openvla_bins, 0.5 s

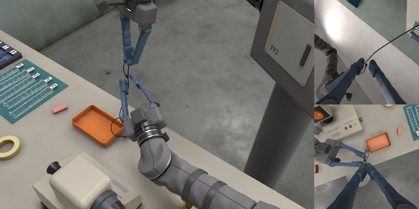R -69 -121 803, -15 78 61, -64 -54 54, 0. L -76 -61 822, -32 -80 50, -89 44 12, 14. Camera 781, -1 -70 -71

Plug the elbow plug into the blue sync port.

128 128 128 128 128 128 0 127 126 129 127 129 129 29
